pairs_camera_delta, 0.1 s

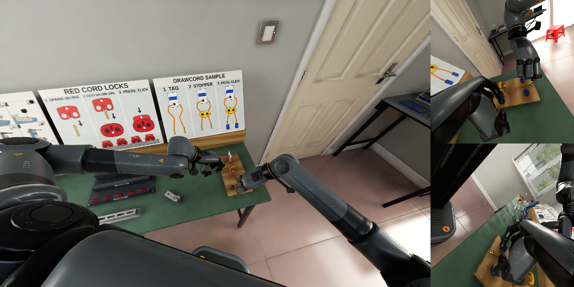R 128 196 645, -20 45 87, -93 19 -31, 3, tips 17 32 107, 25 61 109, 6 44 75, -13 41 67. L -8 129 638, 9 76 64, -84 41 -36, 5, tips 17 -31 108, 25 -62 109, 6 -44 75, -13 -40 67. Base. Head 15 49. Camera 1455, 0 -66 -75

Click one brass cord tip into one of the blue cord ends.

R: position x=-5 y=+3 z=-2 rotation rx=-1.0 ry=-1.2 rz=-0.9 grip=+1 thumb thumb_x=+0 thumb_y=+0 thumb_z=+0 index index_x=+0 index_y=+0 index_z=+0 middle middle_x=+0 middle_y=+0 middle_z=+0 ring ring_x=+0 ring_y=+0 ring_z=+0 | L: position x=+0 y=+0 z=+0 rotation rx=+0.0 ry=+0.0 rz=+0.1 grip=+1 thumb thumb_x=+0 thumb_y=+0 thumb_z=+0 index index_x=+0 index_y=+0 index_z=+0 middle middle_x=+0 middle_y=+0 middle_z=-1 ring ring_x=+0 ring_y=+0 ring_z=+0 | base forward=+0 left=+0 turn_left=+0.0
